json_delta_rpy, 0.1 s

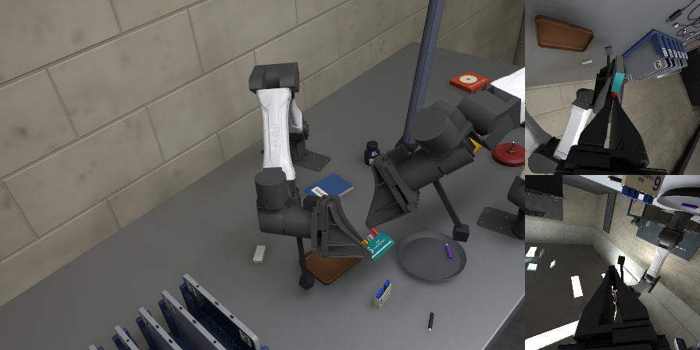R 395 90 139, -29 96 3, -88 -26 -40, 9. L 370 92 194, 47 -70 -54, 87 26 42, 6. Camera 909 357 792, -57 -54 -62, -59 79 -14

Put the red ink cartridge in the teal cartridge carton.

{"right": {"grip": 0.09}, "left": {"position": {"x": 0.4, "y": 1.4, "z": -1.2}, "rotation": {"roll": -0.3, "pitch": 0.4, "yaw": -0.3}, "grip": 0.04}}
